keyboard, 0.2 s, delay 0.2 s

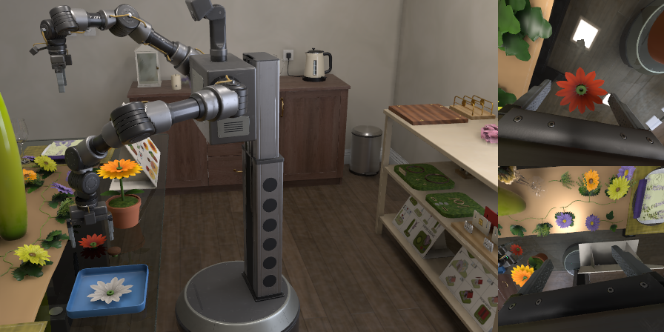R -709 399 1852, 0 100 0, -28 0 96, 110. L -518 808 1407, 0 100 0, 93 0 37, 108. Base. Camera 833, 0 37 93, 100 1 0

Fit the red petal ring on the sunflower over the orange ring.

L> x27
